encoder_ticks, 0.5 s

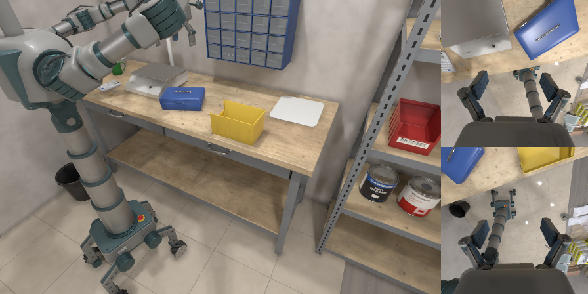R joints 126 41 -104 94 -63 98 -129, 472 -210 1355, 0 0 -100, 0 -100 0, 96. L joints 95 34 -79 73 90 -104 39, 583 229 1246, 0 0 -100, 0 -100 0, 96. Torso joints 532. Base. Camera -126 -1021 1637, 53 56 -64, 70 -71 -3
3480,2518,860,3115,1331,3164,581,96,3127,2433,1145,2877,3069,868,2495,96,532,0,0,2048

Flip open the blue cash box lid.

3480,2511,860,3114,1332,3163,586,96,3125,2438,1146,2877,3069,868,2491,96,532,14,-131,2163
